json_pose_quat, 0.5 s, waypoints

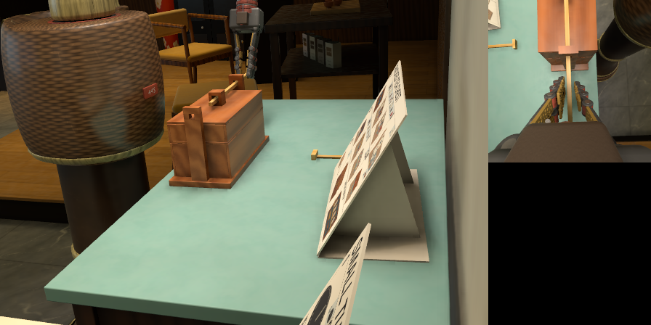R 311 331 970, 4 -36 -93, -99 -13 0, 20. Base. Camera 1029 -1159 1313, -42 84 -35, 90 42 -9
{"arm": {"position": [0.311, 0.331, 0.970], "rotation": [0.124, 0.738, -0.649, 0.139], "gripper": 0.020}, "base": [0.000, 0.000, 0.000]}

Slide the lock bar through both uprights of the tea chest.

{"arm": {"position": [0.302, 0.399, 0.970], "rotation": [0.123, 0.738, -0.649, 0.139]}}
